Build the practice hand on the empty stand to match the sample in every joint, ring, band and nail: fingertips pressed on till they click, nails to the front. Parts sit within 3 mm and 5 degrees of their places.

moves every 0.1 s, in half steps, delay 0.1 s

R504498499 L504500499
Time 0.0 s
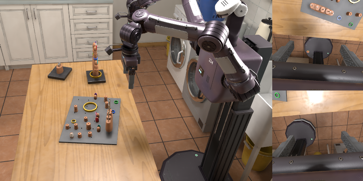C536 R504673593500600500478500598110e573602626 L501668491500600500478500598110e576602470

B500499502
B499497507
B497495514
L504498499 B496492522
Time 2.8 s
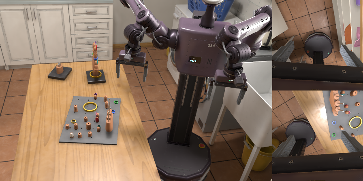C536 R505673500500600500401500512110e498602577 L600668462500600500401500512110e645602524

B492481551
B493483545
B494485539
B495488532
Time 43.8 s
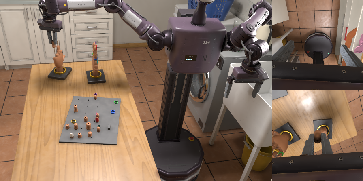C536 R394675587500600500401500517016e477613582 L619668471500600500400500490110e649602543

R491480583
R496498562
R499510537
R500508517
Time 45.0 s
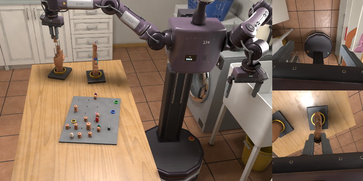C536 R392678604500600499402500518016e475617588 L619668471500600500401500490110e649602543

R503506501
R503506503
R503506503
R503504503
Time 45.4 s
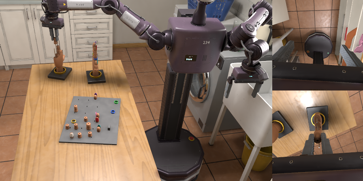C536 R392680604500600499402500518016e474618589 L619668471500600500400500490110e649602543

hold
hold
R503514501
R503534501
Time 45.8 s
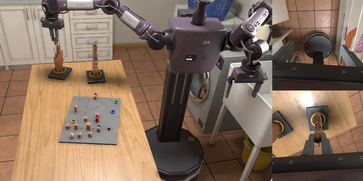C536 R392681604500600500402500518016e474618589 L619668471500600500400500490110e649602543

R503550503
R503556503
R503550501
R503540501
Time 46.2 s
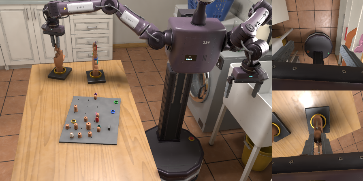C536 R392693604500600499402500518016e474620593 L619668471500600500400500490110e649602543

R503524503
R503512503
R503504503
hold
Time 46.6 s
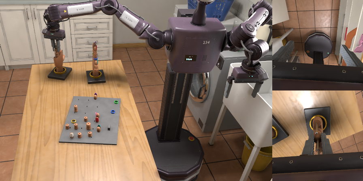C536 R392698604500600499402500518016e473622596 L619668471500600500400500490110e649602543

hold
hold
R503500503500500500513
hold
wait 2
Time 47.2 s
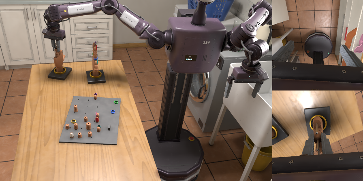C536 R392698604499600499402499518016e473622596 L619668471500600500401500490110e649602543

hold
hold
R503486501
R503464501
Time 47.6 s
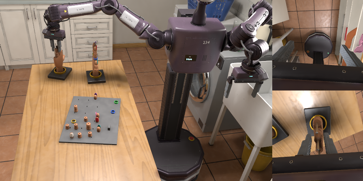C536 R392698604500600499402500518029e473622596 L619668471500600500400500490110e649602543

R503436501
R503416501
R508418482
R516440453
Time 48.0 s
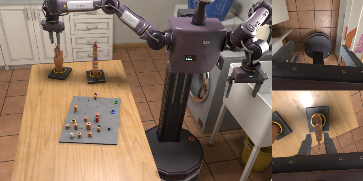C536 R392683603499600500402499518029e474619591 L619668471500600500400500490110e649602543

R522472428
R527502413
R531520407
R533526406
